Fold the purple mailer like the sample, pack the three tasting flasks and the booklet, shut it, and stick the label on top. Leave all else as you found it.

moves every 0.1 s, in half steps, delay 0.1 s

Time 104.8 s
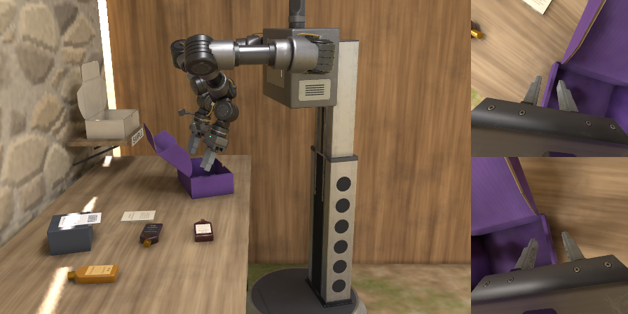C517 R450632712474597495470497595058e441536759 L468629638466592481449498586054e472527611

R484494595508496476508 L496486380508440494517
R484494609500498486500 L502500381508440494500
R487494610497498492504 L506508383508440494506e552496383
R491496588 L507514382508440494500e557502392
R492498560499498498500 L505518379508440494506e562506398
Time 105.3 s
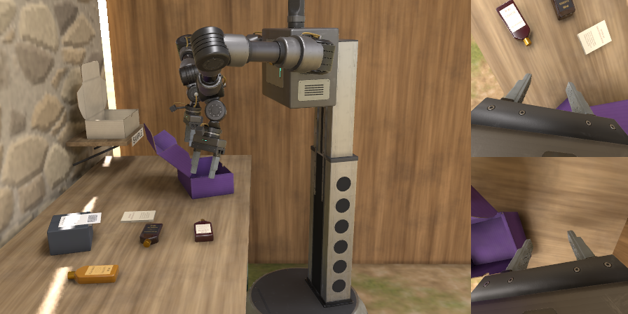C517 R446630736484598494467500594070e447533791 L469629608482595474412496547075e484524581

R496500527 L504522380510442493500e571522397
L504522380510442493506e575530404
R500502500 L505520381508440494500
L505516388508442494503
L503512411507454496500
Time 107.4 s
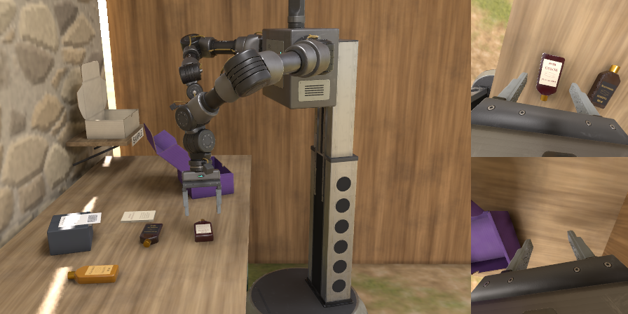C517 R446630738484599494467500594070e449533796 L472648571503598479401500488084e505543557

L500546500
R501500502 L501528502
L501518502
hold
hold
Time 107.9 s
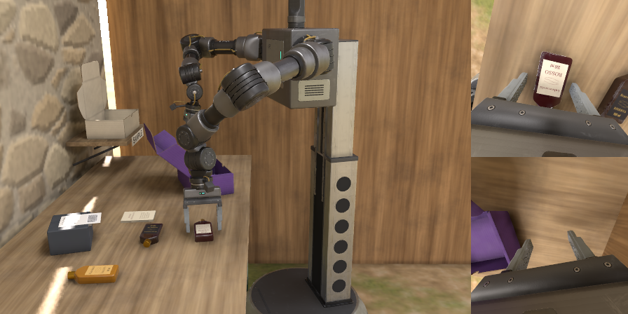C517 R446630739484599494467500594070e449533796 L472658571503598479401500488084e504548558

hold
L500500500501500502496
hold
L500500500500500500500
L500500500500500500496
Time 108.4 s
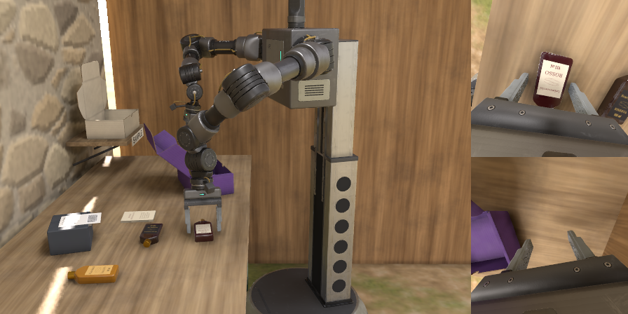C517 R446630739484599494467500594070e449533796 L472658571502598479401500488076e505548558

hold
L500500500500500500496
hold
L500500500500500500496
hold
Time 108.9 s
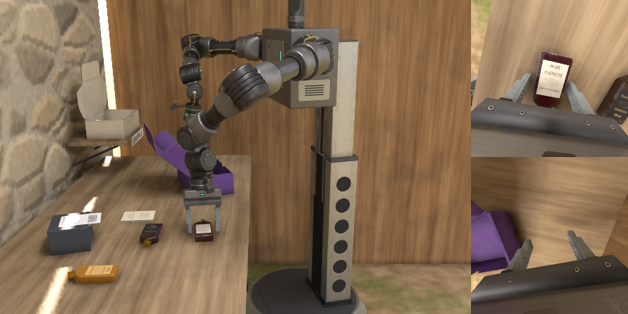C517 R446630739484599494467500594070e449533796 L472658571502598479401500488068e505548558

L500500500500500500496
hold
L501498502500500500496
hold
L500500500500500500496
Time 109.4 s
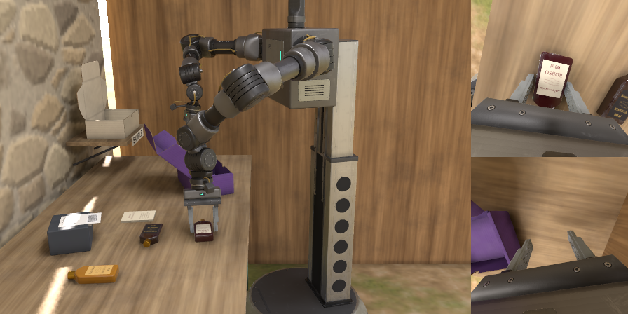C517 R446630739484599494467500594070e449533796 L472658572502598479401500488056e505548558

hold
L500500500500500500496
hold
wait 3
L502458518500506500500
L506422542500514500500e495446496
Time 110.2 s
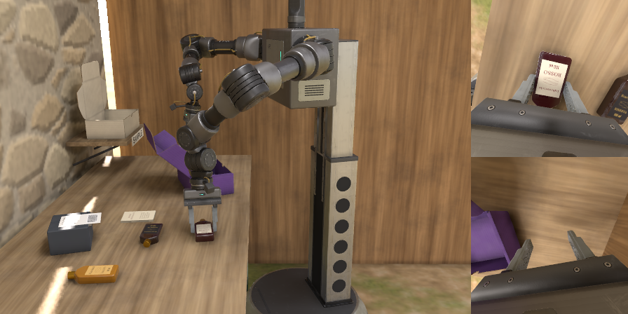C517 R446630739484599494467500594070e449533796 L472658572502598479401500488056e505547558

L508420577500524500500
L514448606499532498500
L513464624499538498500
L511470625500540500500
L510472623500540500500e433486576
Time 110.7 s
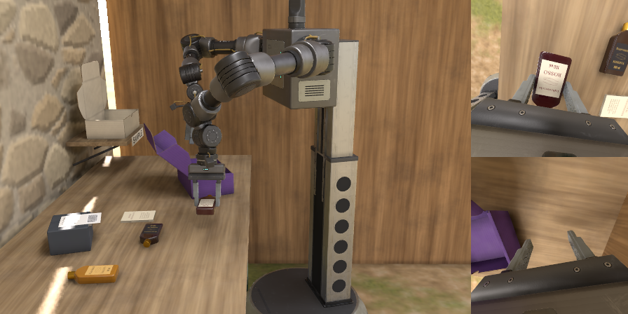C517 R446630739484599494467500594070e449533796 L474643595497598479401500514056e495539566

L514474621500538500500e431484587
L515472623500538500500e430478600
L517474626501540497500e429470617
L514472625499540498500e439468628
L510474623500538500500e449478625
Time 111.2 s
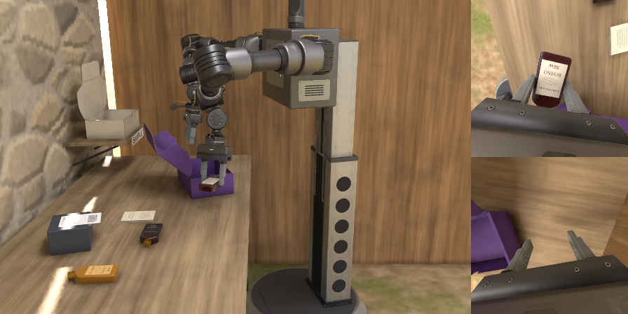C517 R446630739484599494467500594070e449533796 L477636626490598481412500547056e477533593

L501478624502538499500e461474629
L488486622502540499500e471470630
L468490620500540500500
L452498619500540500500
L447506615500538500500
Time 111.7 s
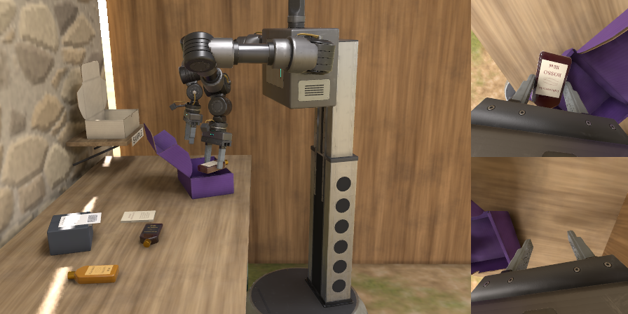C517 R446630739484599494467500594070e449533796 L474632657485598485433501574056e470529623

L444506614503538501500
L443506613503538501500
L444504610501538502500
L456502589501530502500
L469502564501522502500e504520538
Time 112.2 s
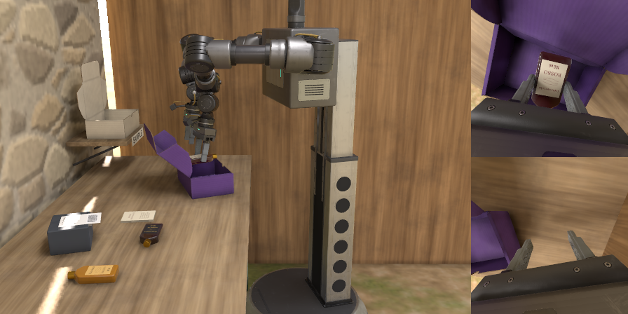C517 R446630739484599494467500594070e449533796 L458634688481598492463500593056e470532643

L484500530501512502500
hold
hold
L501500497
L500500500
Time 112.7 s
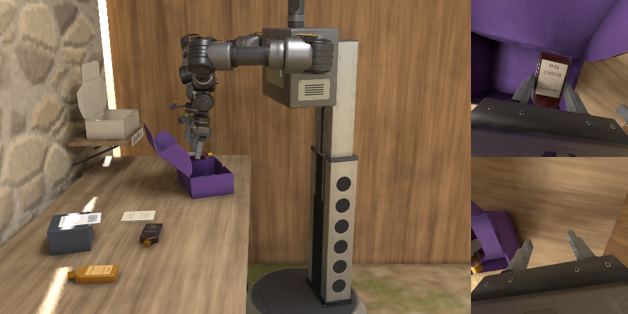C517 R446630738484599494467500594070e449533796 L456634691480598494468500595056e471534645

L496528505
L493576512e506580508
L494602513e511612509
L498592508e514602503
L499564503e512564499
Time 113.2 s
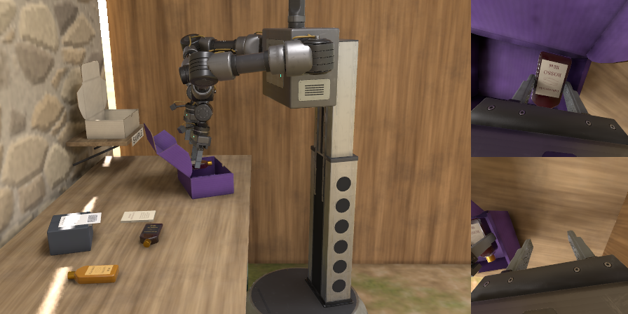C517 R446630739484599494467500594070e449533796 L455651694480598493468500595056e473551647

L500540500e509544499
L502524499e506528498
L500512500e506524494
L500506500500502500510
L500502500500500500504
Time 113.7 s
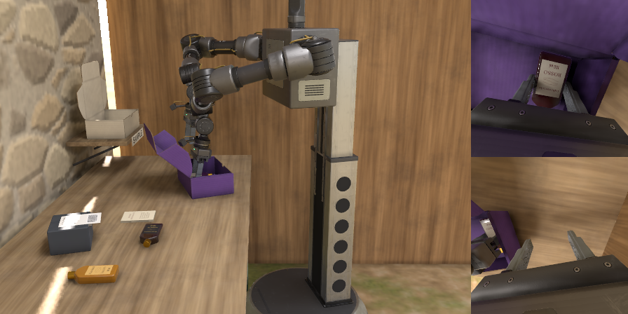C517 R446630739484599494467500594070e449533796 L455657694480598493468500595056e474559646

L502500499500500500500
hold
L500500500
hold
hold
